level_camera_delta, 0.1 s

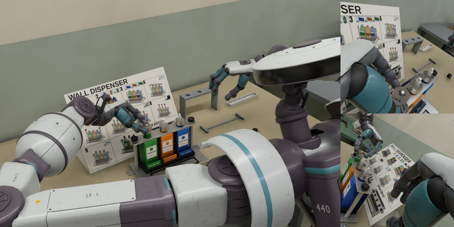R 185 657 1224, -47 88 -1, -88 -47 -2, 37, tips 21 29 153, 34 86 154, 9 86 155. L -110 690 1055, 76 65 1, 1 0 -100, 14, tips 22 -34 153, 23 -82 155, 9 -55 81. Base. Camera 1671, -1 52 85, 100 2 0

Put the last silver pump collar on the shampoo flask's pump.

R500500500500500500499t500500500 L499503500499500499486t500494499i500506499m500500500 B500500500
